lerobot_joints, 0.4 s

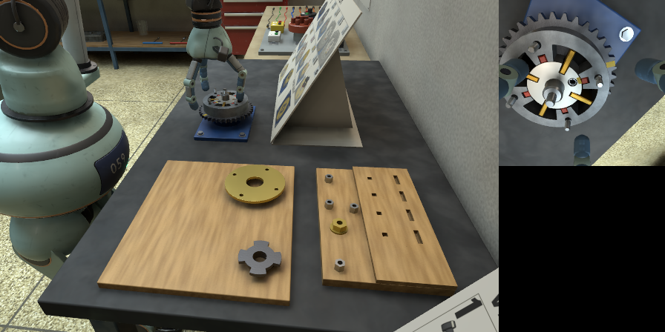R joints -22 8 139 -6 27 -152, 271 118 937, -1 0 -100, -100 1 1, 104, tips 0 -60 146, 52 30 146, -51 30 147. Torso joints 282. Base. Camera 443 -610 1246, -11 82 -57, 99 11 -3
{"j1.pos": -22.3, "j2.pos": 7.6, "j3.pos": 139.1, "j4.pos": -5.8, "j5.pos": 26.9, "j6.pos": -151.9, "grip.pos": 73, "thumb_x.pos": 0.0, "thumb_y.pos": -59.9, "thumb_z.pos": 146.2, "index_x.pos": 52.1, "index_y.pos": 29.9, "index_z.pos": 146.5, "middle_x.pos": -51.3, "middle_y.pos": 29.8, "middle_z.pos": 146.9, "t1.pos": 282.0, "forward.pos": 0.0, "left.pos": 0.0, "turn_left.pos": 0.0}

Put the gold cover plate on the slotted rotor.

{"j1.pos": -22.3, "j2.pos": 5.3, "j3.pos": 138.6, "j4.pos": -5.3, "j5.pos": 29.7, "j6.pos": -152.5, "grip.pos": 73, "thumb_x.pos": 0.0, "thumb_y.pos": -60.3, "thumb_z.pos": 146.6, "index_x.pos": 52.4, "index_y.pos": 30.2, "index_z.pos": 146.5, "middle_x.pos": -51.4, "middle_y.pos": 29.8, "middle_z.pos": 146.6, "t1.pos": 282.0, "forward.pos": 0.1, "left.pos": 0.0, "turn_left.pos": 0.0}
